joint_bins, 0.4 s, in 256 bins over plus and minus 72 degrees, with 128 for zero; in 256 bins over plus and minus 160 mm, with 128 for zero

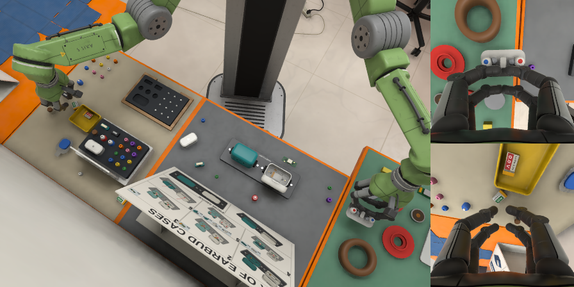R joints 48 16 18 70 124 119 99, 372 -618 61, -11 -26 -96, 98 -19 -6, 12, tips 18 -14 147, 18 14 147, -18 14 147, -18 -14 147. L joints 19 3 56 35 42 -97 75, 604 317 64, 28 -13 -95, -42 -91 0, 4, tips 19 11 131, 18 -9 131, -18 -6 130, -18 6 130. Torso joints 778. Base. Camera 760 -78 853, -35 -4 -94, -12 99 0

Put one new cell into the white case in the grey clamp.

123 136 123 119 107 141 175 27 128 128 128 128 128 128 128 128 128 128 128 128 128 128 128 128 128 128 128 0 128 128 128 128 128 128 128 128 128 128 128 128 128 128 128 128
